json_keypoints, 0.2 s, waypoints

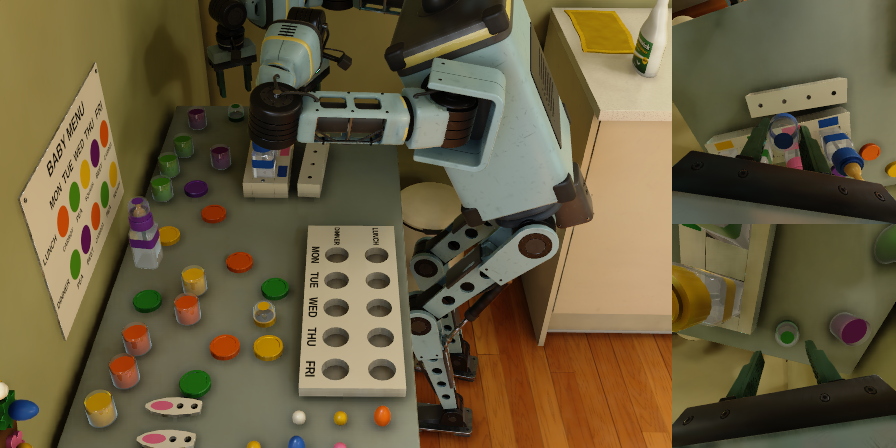R 616 -108 82, 0 -1 -100, 78 63 -1, 57. L 382 67 147, -1 0 -100, 30 95 -1, 40. Base. Camera 30 1549 1050, 15 -76 -63, -98 -19 0
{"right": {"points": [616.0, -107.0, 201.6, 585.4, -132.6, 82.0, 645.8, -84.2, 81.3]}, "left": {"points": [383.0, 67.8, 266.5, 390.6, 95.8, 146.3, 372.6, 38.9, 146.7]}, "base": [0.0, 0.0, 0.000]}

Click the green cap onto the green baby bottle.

{"right": {"points": [619.2, -98.2, 187.8, 590.0, -125.4, 68.2, 647.8, -73.9, 67.5]}, "left": {"points": [440.1, 138.2, 304.0, 447.1, 160.9, 183.9, 432.4, 114.7, 184.1]}, "base": [-0.2, 0.0, 0.000]}
